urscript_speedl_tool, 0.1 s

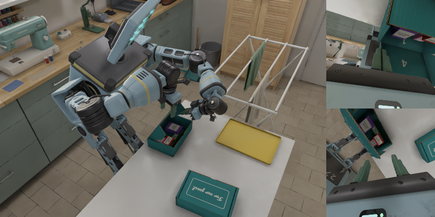R -5 724 822, -3 100 9, 64 8 -76, 56. L 72 885 987, -75 52 41, -47 2 -88, 2. Base. Camera 998, -2 66 76, 100 4 0

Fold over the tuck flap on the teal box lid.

speedl(in_tool([0.122, -0.145, 0.092, -0.53, 0.13, -0.98]), a=5) # right
rq_move(125) # right
speedl(in_tool([0.000, 0.000, 0.000, 0.00, 0.00, 0.00]), a=5) # left
rq_move(255) # left
set_base([0.000, 0.000, 0.00])
